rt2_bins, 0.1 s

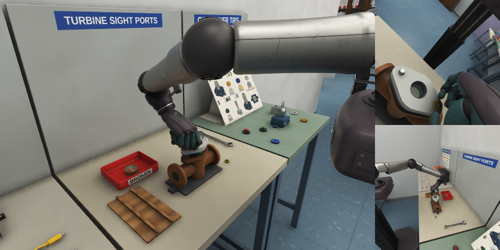R 544 42 131, 1 0 -100, -99 -11 -1, 14, tips 17 26 106, 18 67 107, 6 44 74, -10 40 66, -21 39 60. Base. Camera 121 543 505, 58 -71 -40, -78 -63 -1

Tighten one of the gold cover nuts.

0 128 128 128 128 128 172 237 128 128 128 128 128 128 128 128 128 128 128 128 128 128 128 128 128 128
